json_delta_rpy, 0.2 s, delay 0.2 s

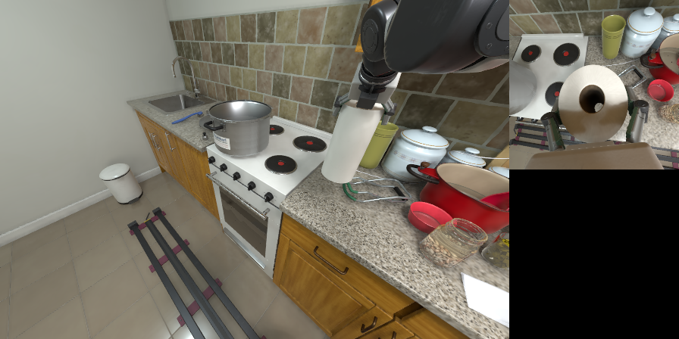R 602 150 1236, 65 -8 -76, -12 -99 0, 105. Base. Head 23 38. Camera 60 234 1412, 73 31 -61, 39 -92 0

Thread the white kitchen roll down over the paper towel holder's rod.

{"arm": {"position": {"x": -7.8, "y": -16.1, "z": 26.6}, "rotation": {"roll": 0.1, "pitch": 0.2, "yaw": -0.9}, "grip": 0.82}}
